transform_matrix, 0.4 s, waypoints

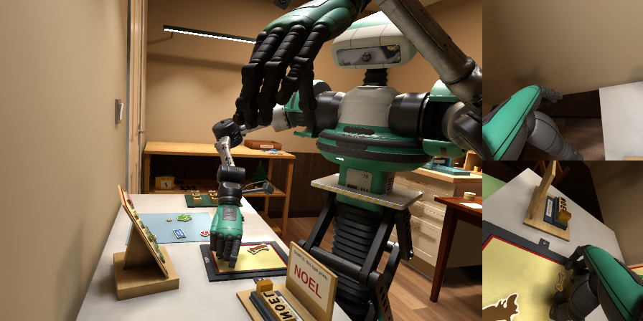R 432 -114 12, 0 0 -100, 67 74 0, 26, tips 16 19 107, 16 76 107, 6 43 74, -10 41 63, -22 40 58. L 632 150 379, 0 -1 -100, -100 0 0, 96, tips 15 12 123, 21 -106 124, 4 -106 125, -13 -107 122, -28 -104 102. Base. Camera 897 356 382, -70 -70 -17, -71 70 8
right matrix: -0.738 0.675 -0.003 0.432 0.675 0.738 -0.004 -0.114 0.000 -0.005 -1.000 0.012; gripper: 0.026; thumb: 0.016 0.019 0.107; index: 0.016 0.076 0.107; middle: 0.006 0.043 0.074; ring: -0.010 0.041 0.063; little: -0.022 0.040 0.058
left matrix: 0.000 -1.000 -0.002 0.632 -1.000 0.000 -0.009 0.150 0.009 0.002 -1.000 0.379; gripper: 0.096; thumb: 0.015 0.012 0.123; index: 0.021 -0.106 0.124; middle: 0.004 -0.106 0.125; ring: -0.013 -0.107 0.122; little: -0.028 -0.104 0.102
base: 0.000 0.000 0.000

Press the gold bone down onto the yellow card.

right matrix: -0.728 0.685 -0.009 0.413 0.685 0.728 0.000 -0.133 0.006 -0.006 -1.000 0.012; thumb: 0.015 0.019 0.107; ring: -0.010 0.041 0.065; little: -0.021 0.039 0.059
left matrix: 0.000 -1.000 -0.001 0.631 -1.000 0.000 0.000 0.149 0.000 0.001 -1.000 0.379
base: 0.000 -0.001 0.000
